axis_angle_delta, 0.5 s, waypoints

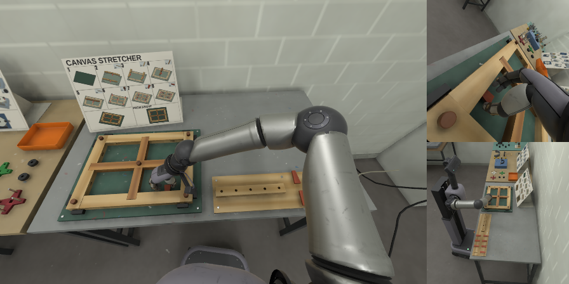R 326 194 32, 1 0 -100, -22 98 0, 33, tips 12 17 105, 20 64 106, 5 62 105, -8 34 55. Base. Head 7 53. Camera 124 8 581, 59 7 -80, 12 -99 0

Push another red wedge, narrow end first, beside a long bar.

position: 0.0 0.0 3.8; rotation: -0.10 -0.52 0.85 0.1; gripper: 3.3; thumb: 0.0 0.0 -0.1; index: 0.0 -0.2 0.0; middle: 0.0 0.0 0.0; ring: 0.0 0.0 0.0
base: 0.0 0.0 0.0
